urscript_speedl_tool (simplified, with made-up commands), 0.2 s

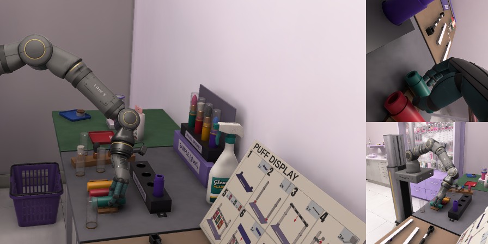R -139 592 1064, -33 94 -11, 31 0 -95, 34, tips 13 16 104, 18 63 106, 3 63 106. Base. Camera 623, 3 32 95, 100 -9 0

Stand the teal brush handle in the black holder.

speedl(in_tool([0.001, -0.001, 0.004, 0.00, 0.00, 0.00]), a=5)
rq_move(147)
set_thumb([0.000, 0.000, 0.000])
set_index([0.000, 0.000, 0.000])
set_middle([0.000, 0.000, 0.000])
set_base([0.000, 0.000, 0.00])
